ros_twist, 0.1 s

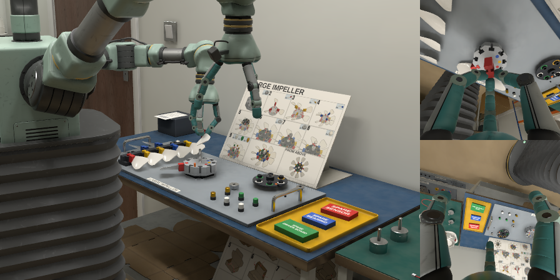R 389 -348 342, 0 0 -100, 0 100 0, 142, tips 0 -82 147, 71 41 147, -71 41 147. L 551 151 144, -13 -13 -98, 98 -18 -10, 7, tips 0 16 146, 10 -6 145, -6 -3 144. Base. Camera -177 -1342 584, 43 86 -27, 89 -45 0

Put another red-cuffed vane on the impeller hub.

right_twist: {linear: {x: 0.000, y: 0.000, z: 0.000}, angular: {x: 0.00, y: 0.00, z: 0.00}}
right_gripper: {position: 0.142}
right_thumb: {thumb_x: 0.000, thumb_y: 0.000, thumb_z: 0.000}
right_index: {index_x: 0.000, index_y: 0.000, index_z: 0.000}
right_middle: {middle_x: 0.000, middle_y: 0.000, middle_z: 0.000}
left_twist: {linear: {x: -0.006, y: -0.190, z: -0.081}, angular: {x: -0.12, y: 0.02, z: 1.66}}
left_gripper: {position: 0.000}
left_thumb: {thumb_x: 0.000, thumb_y: 0.000, thumb_z: 0.000}
left_index: {index_x: 0.000, index_y: 0.000, index_z: 0.000}
left_middle: {middle_x: 0.000, middle_y: 0.000, middle_z: 0.000}
cmd_vel: {linear: {x: 0.000, y: 0.000}, angular: {z: 0.00}}
